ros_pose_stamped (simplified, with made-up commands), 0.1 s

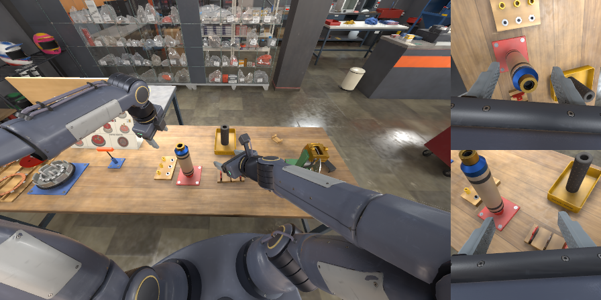R 392 -99 1048, 75 34 -57, 41 -91 0, 86. L 508 137 1101, 26 -1 -96, 86 -44 24, 70. Base. Head -12 49. Camera 48 -17 1499, 64 -14 -75, -22 -98 0
right_pose: {position: {x: 0.3920, y: -0.0991, z: 1.0478}, orientation: {x: -0.867, y: -0.185, z: -0.452, w: 0.098}}
right_gripper: {position: 0.0859}
left_pose: {position: {x: 0.5080, y: 0.1370, z: 1.1007}, orientation: {x: 0.842, y: 0.523, z: 0.111, w: 0.075}}
left_gripper: {position: 0.0703}
base: {forward: 0.0000, left: 0.0000, turn_left: 0.000}
head: {pan: -0.217, tilt: 0.850}

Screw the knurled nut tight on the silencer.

right_pose: {position: {x: 0.3921, y: -0.0992, z: 1.0478}, orientation: {x: -0.867, y: -0.185, z: -0.452, w: 0.097}}
left_pose: {position: {x: 0.5086, y: 0.1636, z: 1.1075}, orientation: {x: 0.808, y: 0.559, z: 0.157, w: 0.105}}
base: {forward: 0.0001, left: 0.0000, turn_left: 0.000}
head: {pan: -0.215, tilt: 0.849}
